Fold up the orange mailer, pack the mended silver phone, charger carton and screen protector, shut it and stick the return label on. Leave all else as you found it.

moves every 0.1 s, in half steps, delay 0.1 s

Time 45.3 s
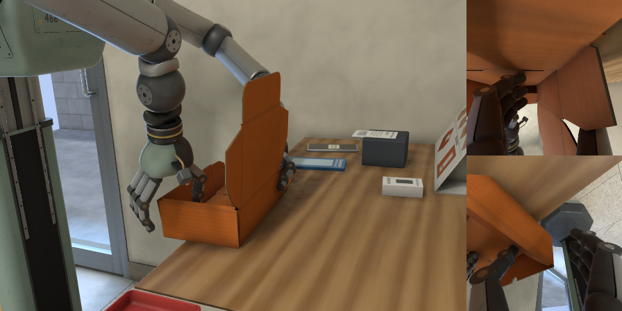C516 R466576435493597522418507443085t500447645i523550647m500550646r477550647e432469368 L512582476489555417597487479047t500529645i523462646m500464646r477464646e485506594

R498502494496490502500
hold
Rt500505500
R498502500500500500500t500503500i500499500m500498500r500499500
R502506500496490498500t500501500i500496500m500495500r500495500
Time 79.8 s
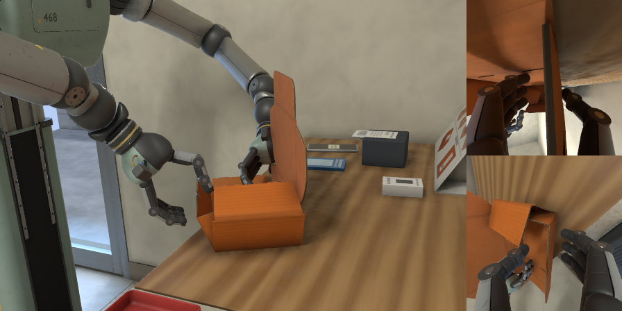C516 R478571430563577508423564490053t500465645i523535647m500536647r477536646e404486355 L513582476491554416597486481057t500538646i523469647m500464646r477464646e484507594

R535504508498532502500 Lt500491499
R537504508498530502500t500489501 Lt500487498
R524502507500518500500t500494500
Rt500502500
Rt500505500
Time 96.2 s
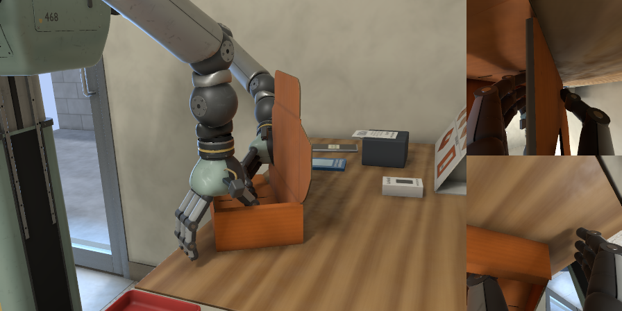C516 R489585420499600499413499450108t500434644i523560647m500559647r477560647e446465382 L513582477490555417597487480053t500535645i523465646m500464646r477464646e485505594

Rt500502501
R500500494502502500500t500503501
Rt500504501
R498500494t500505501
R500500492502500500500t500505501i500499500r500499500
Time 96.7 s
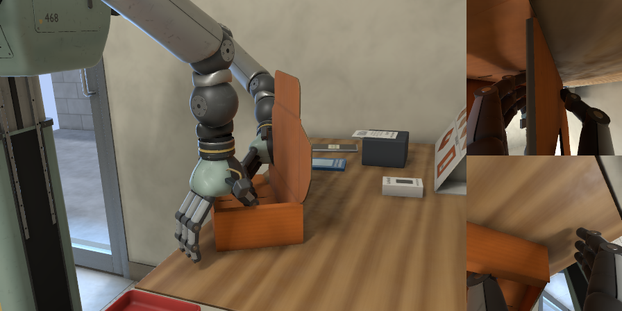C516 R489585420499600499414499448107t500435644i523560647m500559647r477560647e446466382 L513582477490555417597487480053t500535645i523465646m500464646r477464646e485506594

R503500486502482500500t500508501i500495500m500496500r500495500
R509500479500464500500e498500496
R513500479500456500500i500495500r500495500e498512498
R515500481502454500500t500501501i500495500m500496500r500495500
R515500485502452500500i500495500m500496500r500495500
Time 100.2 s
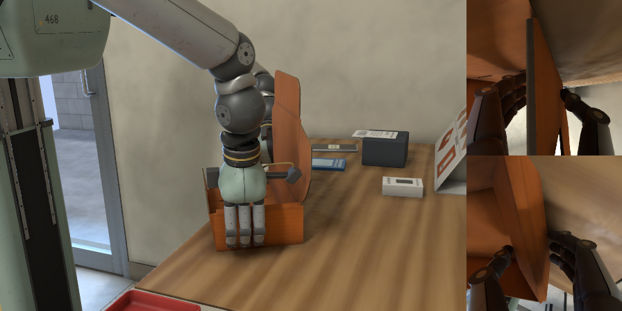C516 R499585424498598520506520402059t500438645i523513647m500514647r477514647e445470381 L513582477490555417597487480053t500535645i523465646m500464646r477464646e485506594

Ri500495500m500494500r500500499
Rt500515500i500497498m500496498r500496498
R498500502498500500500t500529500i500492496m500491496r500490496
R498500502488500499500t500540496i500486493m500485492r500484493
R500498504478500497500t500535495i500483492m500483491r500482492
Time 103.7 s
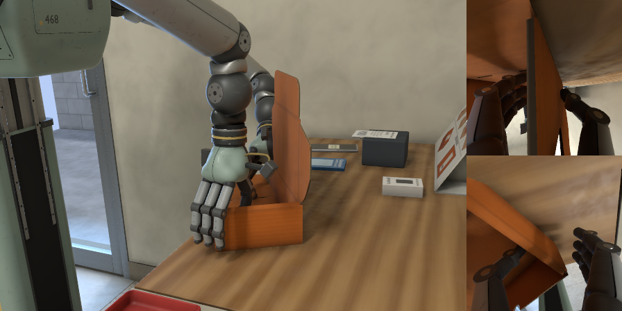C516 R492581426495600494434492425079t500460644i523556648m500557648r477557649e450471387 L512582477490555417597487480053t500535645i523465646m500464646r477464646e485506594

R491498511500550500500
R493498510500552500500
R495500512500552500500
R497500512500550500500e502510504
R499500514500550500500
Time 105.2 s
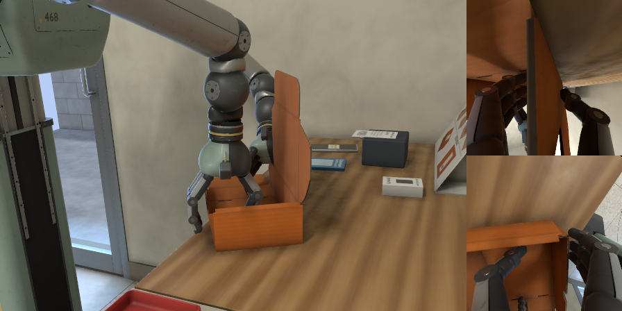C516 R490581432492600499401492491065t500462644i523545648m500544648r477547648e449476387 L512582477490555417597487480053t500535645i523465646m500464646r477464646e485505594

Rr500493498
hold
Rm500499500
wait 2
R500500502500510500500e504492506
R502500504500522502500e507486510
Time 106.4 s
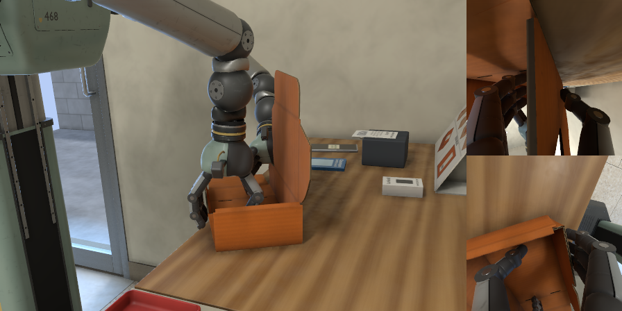C516 R491581434490599501402490515060t500463644i523540647m500540647r477542647e451476389 L512582477490555417597487480053t500535645i523465646m500464646r477464646e485505594

R504498508500524502500r500493500
R504498506500516502500r500488500
Rr500482499
hold
hold
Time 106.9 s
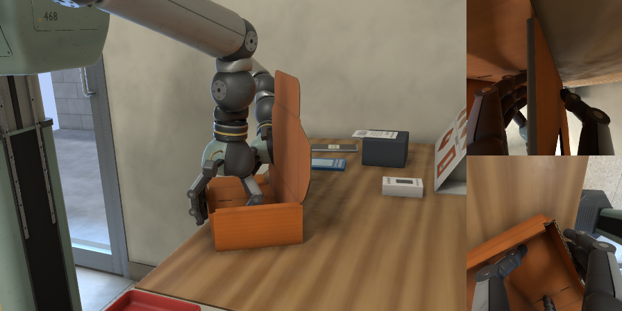C516 R491581435488599502405488528059t500463644i523540647m500540647r477541647e451477389 L512582477490555417597487480053t500535645i523465646m500464646r477464646e485505594

hold
R504504494488500503500r500500499e522482531
R505508488474498506500e538468562
R507508484472498506500r500500498e540472568
R507506484476496503500e529480558
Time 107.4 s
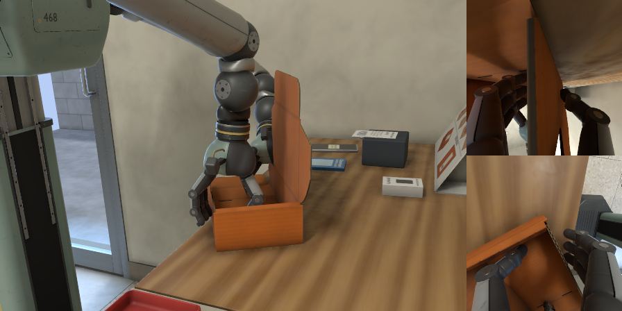C516 R491582434486599491405489528059t500463643i523540647m500540647r477542646e457472399 L513582477490555417597487480053t500535645i523465646m500464646r477464646e485505594

R505506480480496501500r500495499e523492545
R503506480484492501500r500491500e516496535
R499504478492476498500
R497502476500460494500r500497502
R494502474504454492500r500498502e484490459
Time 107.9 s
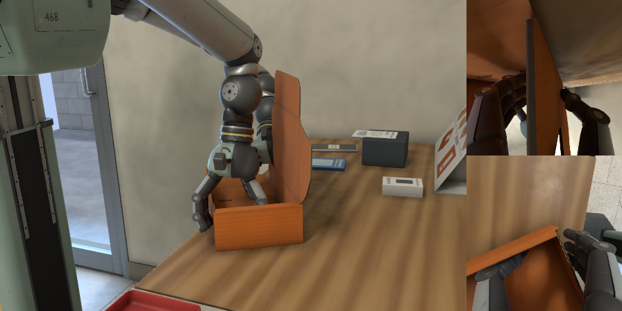C516 R492583430488597477402492516057t500465643i523540647m500540647r477538646e459469403 L513582477490554417597487480053t500535645i523465646m500464646r477464646e485506594

R494502472506450492500r500501502
R496502472508452496500r500501500
R498500474510452499500e473498451
R498500474510452499500e469506448
R498502474512452499500
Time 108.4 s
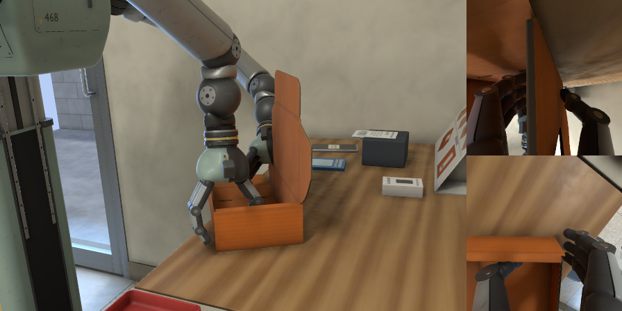C516 R491584425502598483405497469058t500465643i523540647m500540647r477539647e452468390 L512582476490554417597487480053t500535645i523465646m500464646r477464646e485506594

R500502474512452499500
R505502476510452499500e472498462
R507502478510452499500e474502467
R509502479510452501500e474510467
R509502479510452501500e476514469
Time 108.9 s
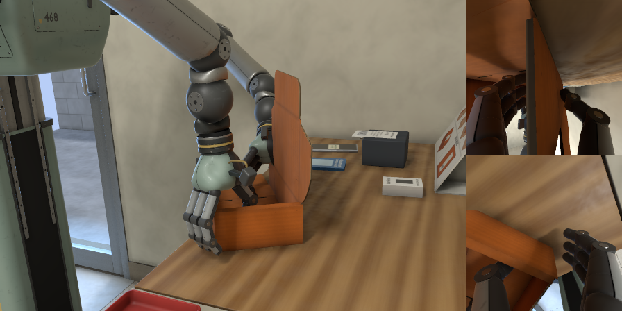C516 R492584421507600496428502430060t500462643i523540647m500540647r477539647e445468381 L512582476490554417597487480053t500535645i523465646m500464646r477464646e485506594

R511502481510452499500e481506479
R511502483508450500500
R513502487506450502500
R515502489506450504500
R516502491506450504500
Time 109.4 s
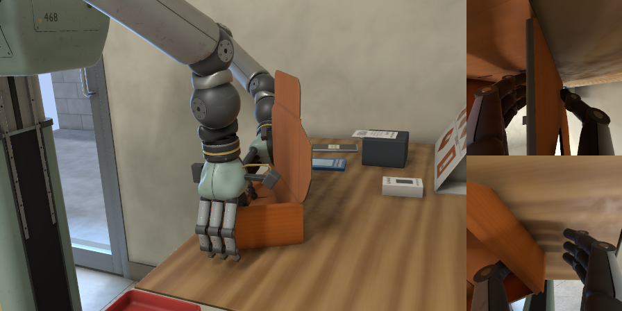C516 R495584418505600506467508406062t500460644i523540647m500540647r477539647e443467379 L512582476490555417597487480053t500535645i523465646m500464646r477464646e485506594

R513502489506450504500
R514502491506454504500
R510502493504472502500e508504508
Re502506500
R500500496500498500500
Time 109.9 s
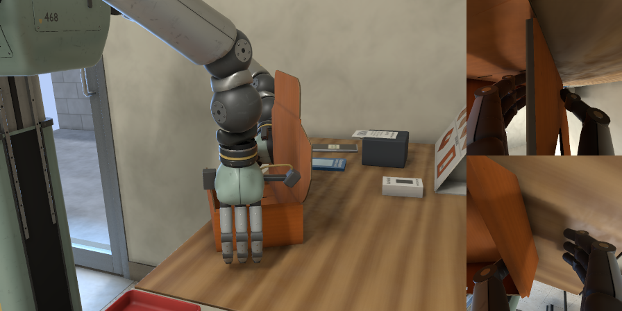C516 R498585417499599512502512401063t500459644i523540647m500540647r477539647e445467381 L512582476490555417597487480053t500535645i523465646m500464646r477464646e485506594

hold
Ri500491500m500491500r500491500
Ri500489502m500490502r500490502
Ri500482497m500482497r500482497
Ri500482496m500483496r500483496
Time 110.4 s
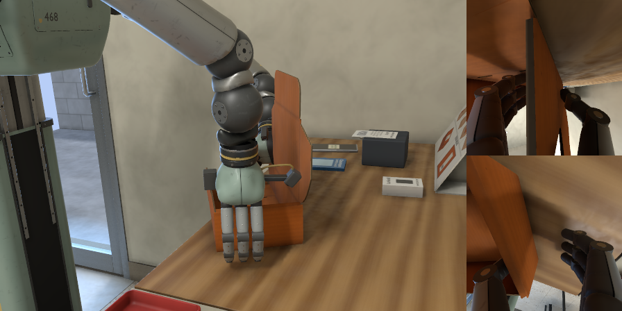C516 R498585417499599512502512401056t500459644i523532648m500533648r477532648e446467381 L512582476490555417597487480053t500535645i523465646m500464646r477464646e485505594

Ri500483496m500483496r500483496
Ri500483494m500483494r500483494
Ri500484493m500484493r500484493
Ri500484493m500484493r500484493
Ri500485492m500485492r500485492
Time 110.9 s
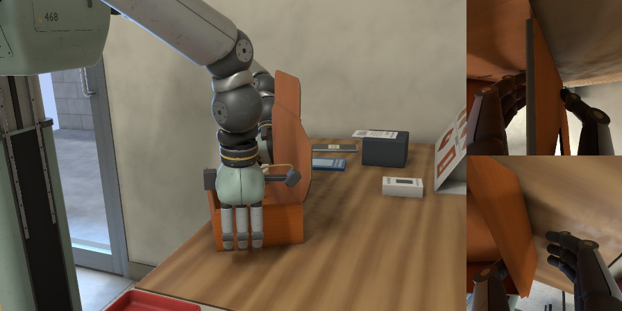C516 R498585417499599512502512401030t500459644i523506640m500507639r477506639e446467381 L512582476490555417597487480053t500535645i523465646m500464646r477464646e485505594

Ri500486491m500486491r500486491
Ri500486490m500487490r500486490
Ri500487489m500487489r500487489
Ri500491491m500489490r500491491
Ri500494492m500493491r500494492
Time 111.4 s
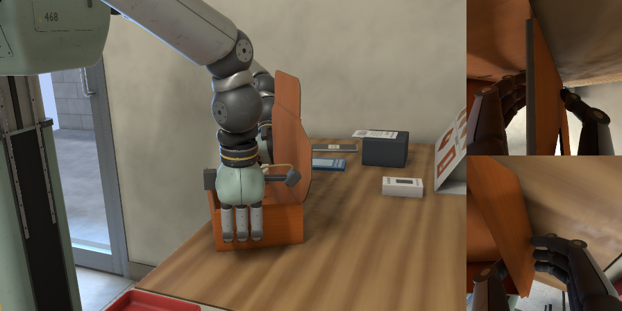C516 R498585417499599512502512401010t500459644i523486626m500487626r477486626e446467381 L512582476490555417597487480053t500535645i523465646m500464646r477464646e485505594

Ri500497494m500496493r500497494
Ri500498494m500498494r500496493
Ri500498494m500498494r500495491
Ri500499494m500499494r500494490
Ri500499495r500493489
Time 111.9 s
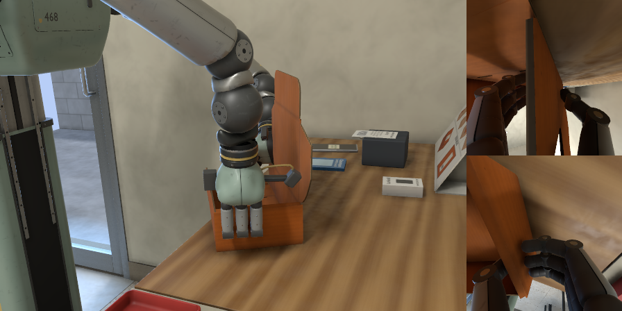C516 R498585417499599512502512401005t500458644i523481615m500481614r477483618e445467381 L512582476490555417597487480053t500535645i523465646m500464646r477464646e485505594

R500498498r500492489
Rr500492488
hold
R500496500498500500500
R500496500488496499500
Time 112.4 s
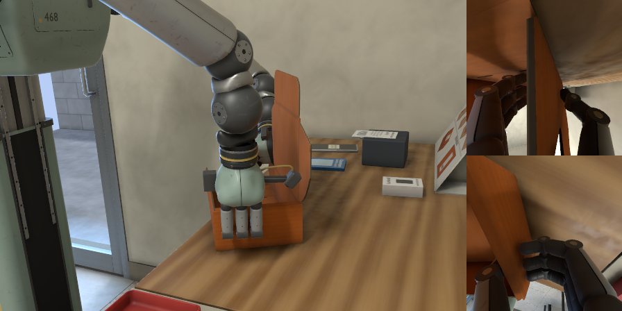C516 R498585416499599511503511401007t500456644i523480612m500480612r477480613e445467381 L512582477490554417597487480053t500535645i523465646m500464646r477464646e485505594

R502494502478494499500
R502496502474492500500
R502498502476494499500r500501498
R502502500484498499500r500502497
R500508500r500501496e509518514
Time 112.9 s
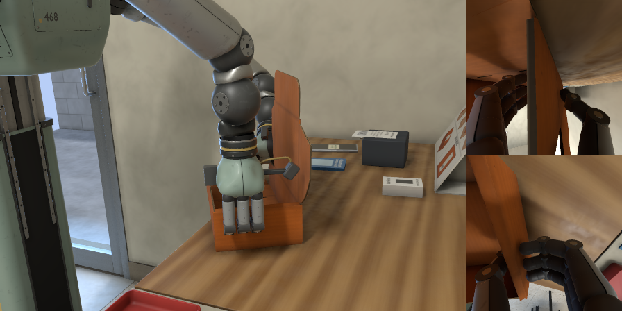C516 R498584416500600494510494401009t500455644i523481613m500481612r477481613e451464389 L512582476490555417597487480053t500535645i523465646m500464646r477464646e485505594

R500514498496500500500i500499499m500498500r500500496e502526502
R500516498496500500500i500498498m500497499r500498497e504524502
Ri500497497m500496499r500496500e504516506
hold
Ri500499500m500499499r500498504
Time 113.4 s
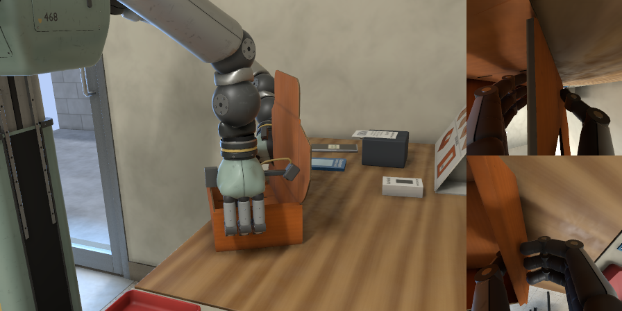C516 R499585416501600493510493401009t500454644i523481612m500481613r477481610e450467388 L512582476490555417597487480053t500535645i523465646m500464646r477464646e485506594

Ri500499500m500499498r500498504
Rr500498504
Rm500499497
Ri500498499r500498498
Rm500498496r500498494
R498508500498502502500
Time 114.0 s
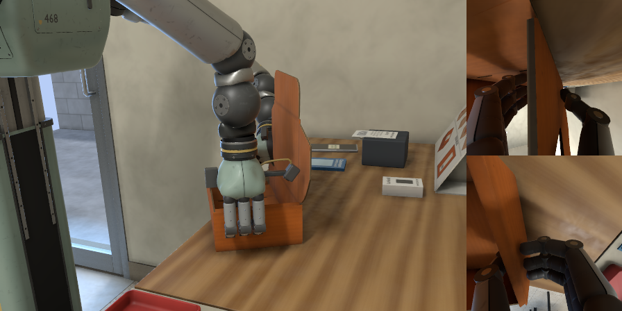C516 R499585416501600492510492401009t500454644i523481612m500481612r477480615e450467388 L512582476490555417597487480053t500535645i523465646m500464646r477464646e485506594

R496510500510502501500
R496512500524502503500
R496512498530502502500
R496512496528502502500i500501500m500500503r500499498
R498510496516502503500i500501501
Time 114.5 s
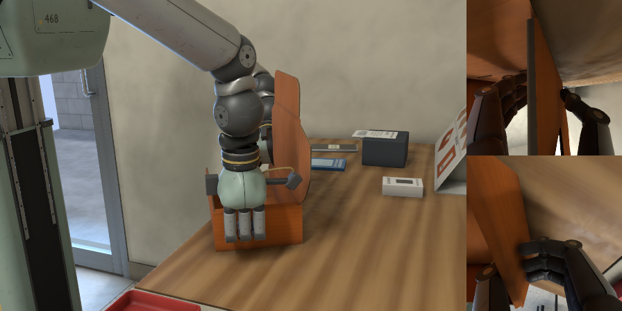C516 R498587417499599513508513401004t500457644i523479611m500480610r477480611e445471381 L512582476490555417597487480053t500535645i523465646m500464646r477464646e485506594

R498510492m500501503
R499512490r500501501
R499514488r500501502
R497516486m500500499r500501503
R497518484r500500501
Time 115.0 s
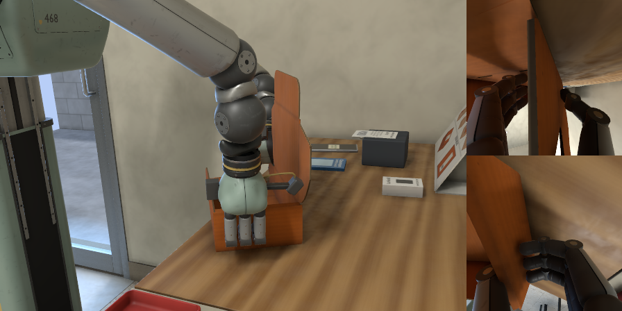C516 R498588417498599516508516402005t500458643i523480612m500480612r477481612e445472380 L512582476490554417597487480053t500535645i523465646m500464646r477464646e485506594

R499522482r500499499
R499524482
hold
R497522482
hold
hold
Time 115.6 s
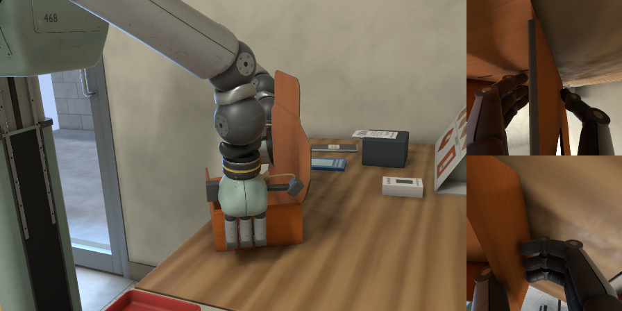C516 R499589417499599516509516402007t500456643i523480612m500480612r477480612e445473380 L512582476490554417597487480053t500535645i523465646m500464646r477464646e485506594

hold
R497528480
R497534480
hold
R495532478
Rr500501501
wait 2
R495522480492504502500r500499500
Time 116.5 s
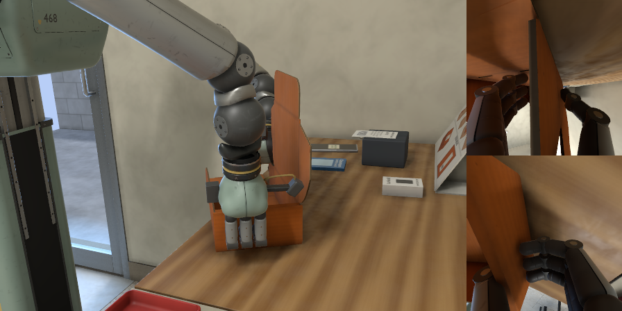C516 R499589417499599517509517402008t500455643i523480612m500480612r477481612e444473380 L512582477490554417597487480053t500535645i523465646m500464646r477464646e485506593

R495510482486504503500r500499500
R495500484484502503500
R495494488486502501500
R495496490
R498498492
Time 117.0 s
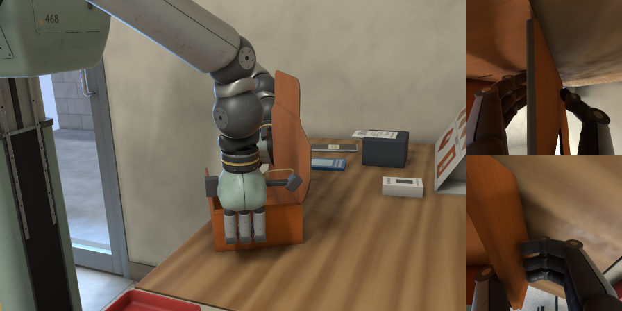C516 R499587416500600507508507401008t500455644i523480612m500480612r477480612e446470382 L512582476490554417597487480053t500534645i523465646m500464646r477464646e485506594

hold
hold
R497496484494500500500
R499494478488500501500
R499494480
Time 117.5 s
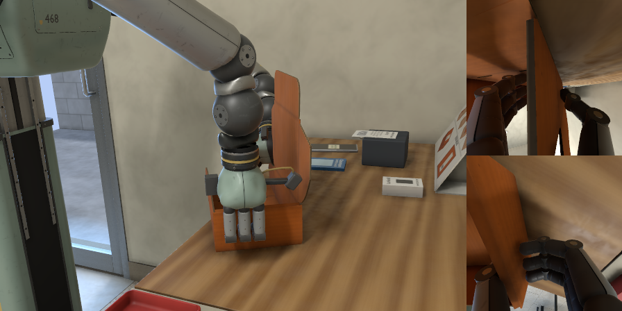C516 R499587415499600503508503400010t500453644i523480612m500480612r477480612e447469383 L512582476490554417597487480053t500534645i523465646m500464646r477464646e485506594

hold
hold
Rt500498498i500503505m500503505r500504506
Rt500504500i500505507m500505507r500505507
Ri500505507m500505507r500505507
Rt500506500i500506506m500506506r500506506
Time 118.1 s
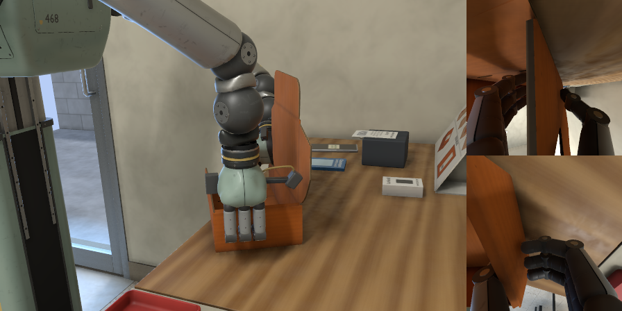C516 R499586414499600502508502400017t500449644i523483617m500483617r477483617e447469383 L512582476490554417597487480053t500534645i523465646m500464646r477464646e485506594

Rt500505500i500506506m500506506r500506506
Ri500506506m500506506r500506506
Rt500504500i500507506m500507506r500507506
Ri500507506m500507506r500507506
Rt500504500i500507506m500507506r500507506
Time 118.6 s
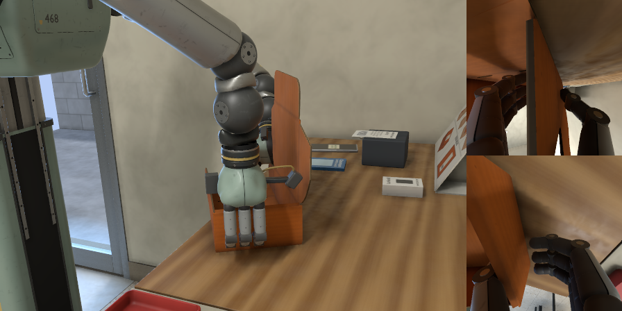C516 R499586414499600501508502400026t500449644i523492626m500492625r477492626e447469383 L512582476490554417597487480053t500534645i523465646m500464646r477464646e485506594

R498500492500500500500t500504499i500506505m500506505r500507505
Ri500505504m500504504r500505504
Rt500504500i500504504m500503504r500504504
R498500494498500500500m500503503
R498496494486500499500t500504500i500502503m500503503r500502503
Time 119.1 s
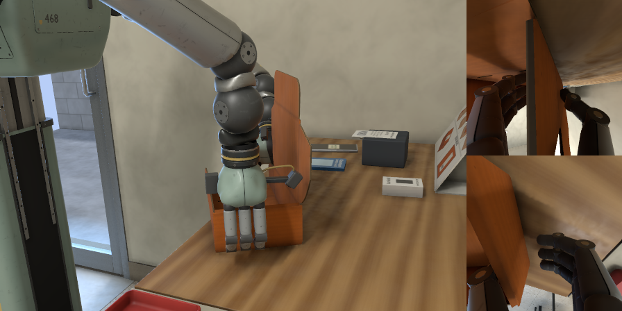C516 R499586414499600502508502400034t500447644i523500633m500499632r477500633e447469383 L512582476490554417597487480053t500534645i523465646m500464646r477464646e485506594

R496490496474502500500t500504500i500502503m500503503r500502503
R496486498468502498500i500502503r500502503
R498486500466500498500t500504500i500502503m500502503r500502503e533498550
R498484500464500498500t500504499i500502503r500503503
R498484502466500498500t500505499i500502503m500502503r500503503
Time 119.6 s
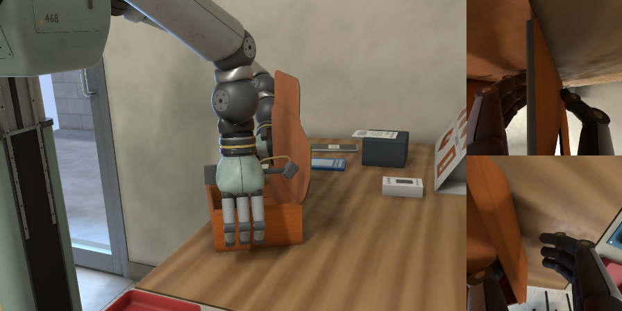C516 R498583414501597477507477403039t500446644i523503637m500503636r477503638e455467395 L512582476490554417597487480053t500534645i523465646m500464646r477464646e485506594

R498486504466498498500i500502503r500503503
R498484504466500498500t500506499i500503502m500502502
R498484504466500498500i500503502m500502502r500503502
R498486504468500498500t500506499i500503502m500502502r500503502
R498492502480500497500t500506499i500502502m500502502r500503502
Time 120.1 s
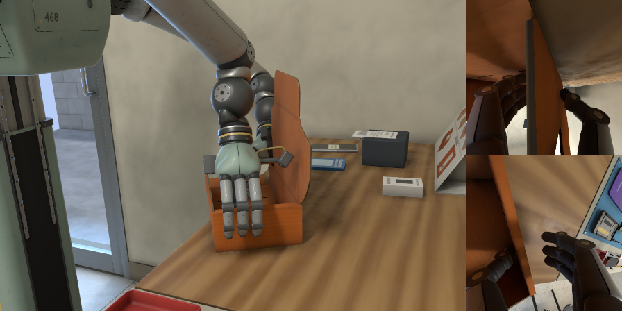C516 R498579416503586449507449414043t500445642i523507641m500505640r477507641e462468413 L512582476490554417597487480053t500534645i523465646m500464646r477464646e485506594

R500496498i500502502m500502502r500502502
Rt500505499i500502502m500502502r500502502
Ri500502502m500502502r500502502
Rt500506499i500502502m500502502r500502502
R498500504t500506499i500502502m500502502r500502502
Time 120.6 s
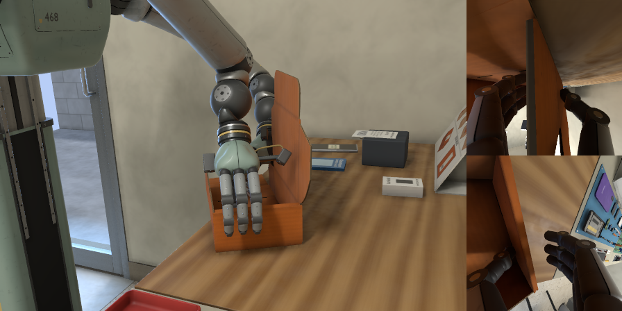C516 R498579416504583444506444418046t500444641i523510644m500508643r477511644e463469416 L512582476490554417597487480053t500534645i523465646m500464646r477464646e485506594

R496500508i500502502m500502502r500502502e505494512
R498500506t500504499m500502502e503494514
Rt500503499i500501501m500503502
R498500500t500503499
Rt500503499
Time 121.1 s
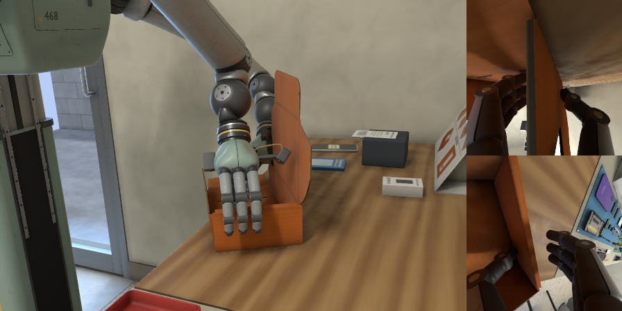C516 R498578417504582444506443418046t500448639i523513647m500512646r477513647e463468418 L512582476490554417597487480053t500534645i523465646m500464646r477464646e485505593

Rt500503499
Rt500503502
Rt500503504
hold
Rt500504504
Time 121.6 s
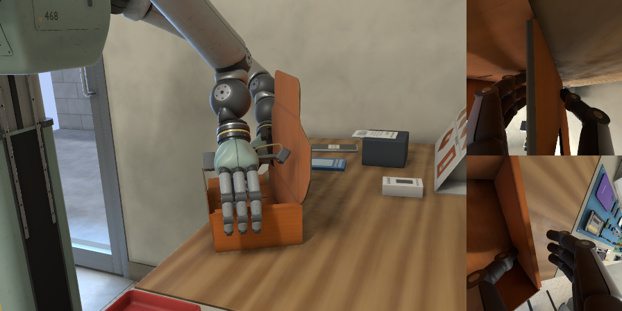C516 R498578418504583444506444418046t500449641i523513647m500513646r477513647e463468418 L512582476490554417597487480053t500534645i523465646m500464646r477464646e485505594

Rt500504504
Rt500504504
Rt500505504
Rt500505504
Rt500505503
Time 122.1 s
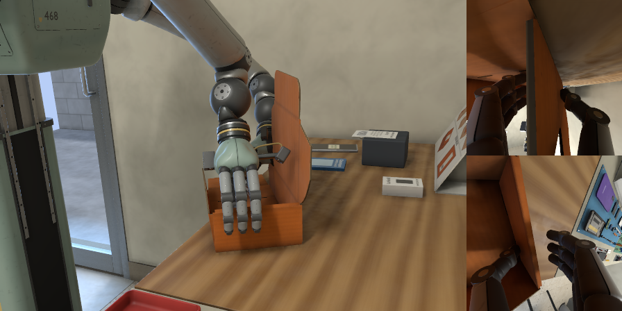C516 R498578418504583444506444417043t500452646i523513647m500513646r477513647e463468417 L512582476490554417597487480053t500534645i523465646m500464646r477464646e485505593

Rt500505501
Rt500505499
Rt500501498
Rt500496496
Rt500498495
R500498498t500500495
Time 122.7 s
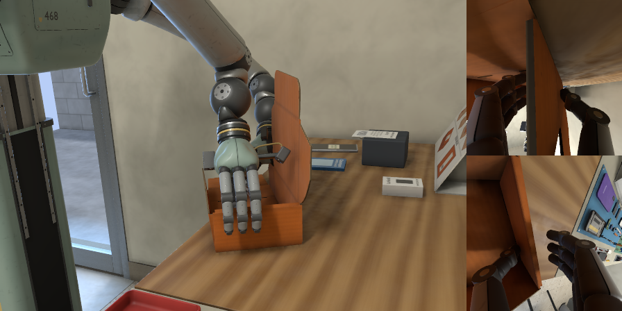C516 R498578418504583444506444417045t500450644i523513647m500513646r477513647e463468417 L512582476490554417597487480053t500534645i523465646m500464646r477464646e485505593

R498492506t500503497
R500484506t500506500
R500478502t500509504e500480506
R500476498t500510506e501470510
R500474498t500510506e501470512
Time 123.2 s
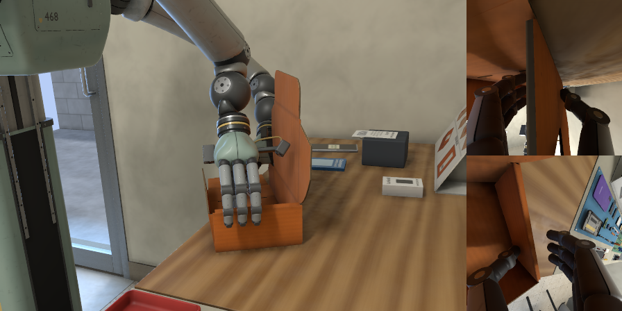C516 R498574419504583444506444418043t500452644i523513647m500513646r477513647e463463419 L512582476490554417597487480053t500534645i523465646m500464646r477464646e485506594

R500482496t500510506e500482508
R500492496t500508504
Rt500506501
Rt500505496
Rt500496494i500495500m500495501r500495500
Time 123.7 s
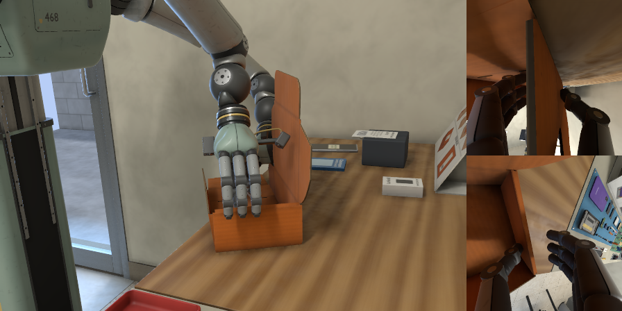C516 R498572419504583444507444417041t500454649i523513647m500513646r477513647e463461420 L512582476490554417597487480053t500534645i523465646m500464646r477464646e485506594

Rt500495493i500484493m500484493r500484493
Rt500496492i500484492m500484492r500484492
Rt500498493i500484492m500484492r500484492
Rt500502496i500487491m500487491r500486491
Rt500507502i500489492m500489492r500489492
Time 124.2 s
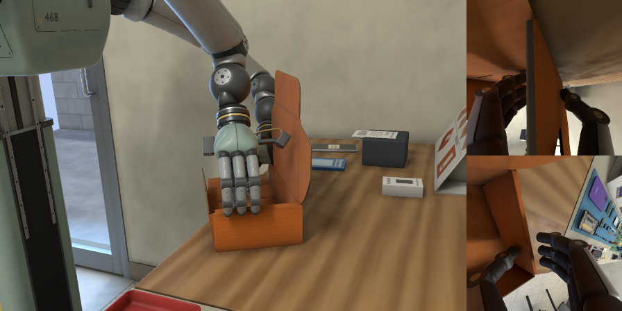C516 R498572419504583444506444418029t500447639i523494638m500494638r477494638e463461419 L512582476490554417597487480053t500534645i523465646m500464646r477464646e485506594

Rt500510507i500493493m500493493r500493493
Rt500510507i500495494m500495494r500496494
Rt500511506i500497494m500496494r500495494
Rt500512505i500497494m500496493r500495493
Rt500511504i500497494m500496493r500494492
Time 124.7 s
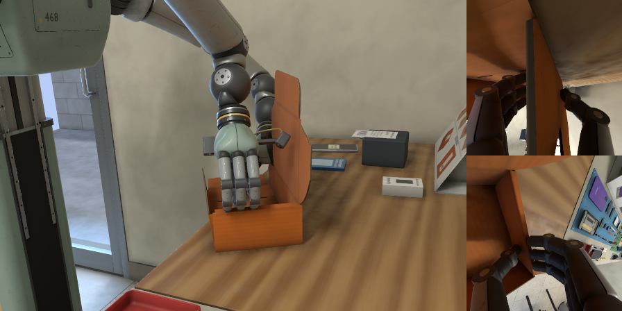C516 R498572419504583444506444418015t500453646i523485628m500486629r477486630e463461419 L512582476490554417597487480053t500534645i523465646m500464646r477464646e485506594

Ri500497494m500495493
Rt500508499i500496493m500494491r500493491
Rt500506496i500498494m500494492r500493491
R500508496
R500514496
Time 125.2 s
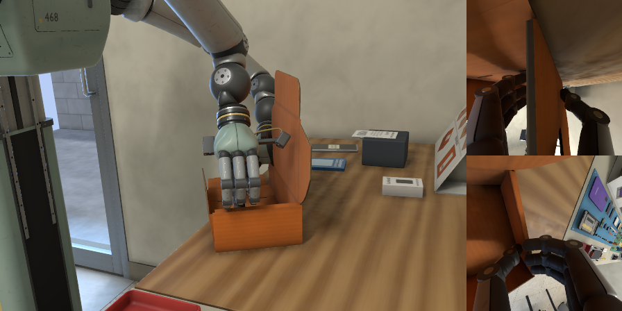C516 R498572419504583444507444417008t500453646i523482619m500479618r477484624e463461419 L512582476490554417597487480053t500534645i523465646m500464646r477464646e485506594

R498520498t500499499i500499495m500502497r500497494
R498524498t500498499m500502497r500496492
R498522500t500499499m500502497r500493490
R498518500t500507498r500491488
Rr500491488
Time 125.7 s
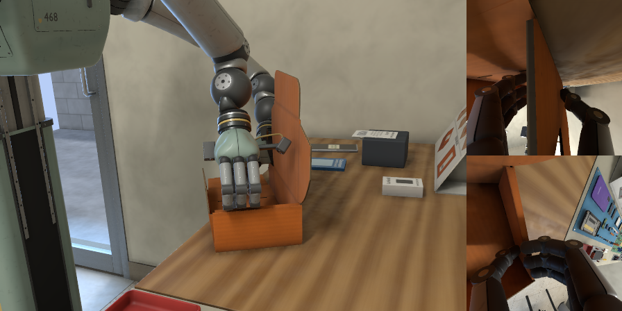C516 R498574418504583445507445417011t500452643i523481613m500480613r477484616e463462419 L512582476490554417597487480053t500534645i523465646m500464646r477464646e485506594

R498512502m500501500r500492489
hold
hold
R500514496
R500520496498500502500
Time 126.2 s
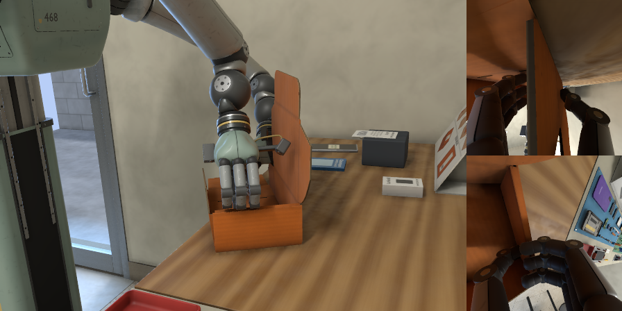C516 R498575419504583445506444417008t500456642i523481612m500481612r477476605e464463419 L512582476490554417597487480053t500534645i523465646m500464646r477464646e485506594

R500522496
R498526496m500500503r500505509
R498524494i500500506m500499505
Ri500500505m500499504
Rm500498504r500505508
